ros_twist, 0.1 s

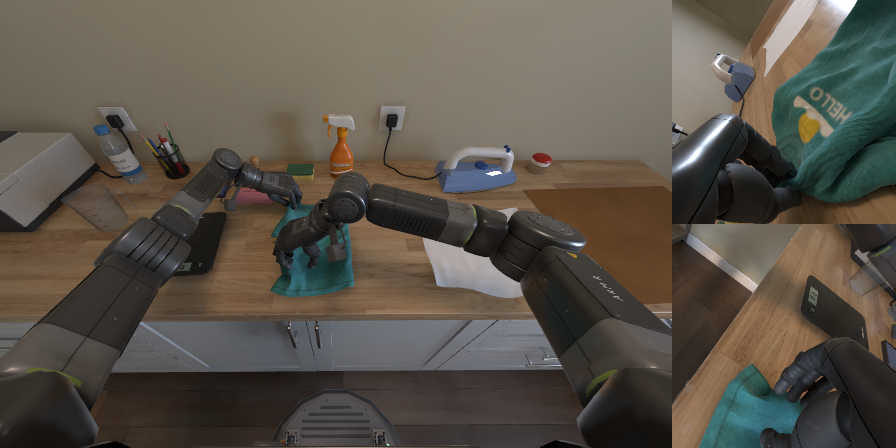R 388 84 992, 0 1 -100, 4 100 1, 34, tips 15 22 124, 21 71 125, 4 71 125, -12 71 121, -28 73 109. L 637 134 943, 27 -24 -93, 7 97 -23, 0, tips 16 -38 126, 23 -52 126, 4 -53 126, -12 -47 121, -28 -49 110. Base. Head 0 48. Camera 73 1 1480, 67 0 -74, 0 -100 0

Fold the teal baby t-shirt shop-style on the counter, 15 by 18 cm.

right_twist: {linear: {x: -0.045, y: 0.082, z: -0.084}, angular: {x: 0.00, y: 0.00, z: 0.00}}
right_gripper: {position: 0.033}
right_thumb: {thumb_x: 0.000, thumb_y: 0.000, thumb_z: 0.000}
right_index: {index_x: 0.000, index_y: 0.000, index_z: 0.000}
right_middle: {middle_x: 0.000, middle_y: 0.000, middle_z: 0.000}
right_ring: {ring_x: 0.000, ring_y: 0.000, ring_z: 0.000}
right_little: {little_x: 0.000, little_y: 0.000, little_z: 0.000}
left_twist: {linear: {x: 0.000, y: 0.000, z: 0.000}, angular: {x: 0.00, y: 0.00, z: 0.00}}
left_gripper: {position: 0.000}
left_thumb: {thumb_x: 0.000, thumb_y: 0.000, thumb_z: 0.000}
left_index: {index_x: 0.000, index_y: 0.000, index_z: 0.000}
left_middle: {middle_x: 0.000, middle_y: 0.000, middle_z: 0.000}
left_ring: {ring_x: 0.000, ring_y: 0.000, ring_z: 0.000}
left_little: {little_x: 0.000, little_y: 0.000, little_z: 0.000}
cmd_vel: {linear: {x: 0.000, y: 0.000}, angular: {z: 0.00}}
head: {pan: 0.00, tilt: 0.00}
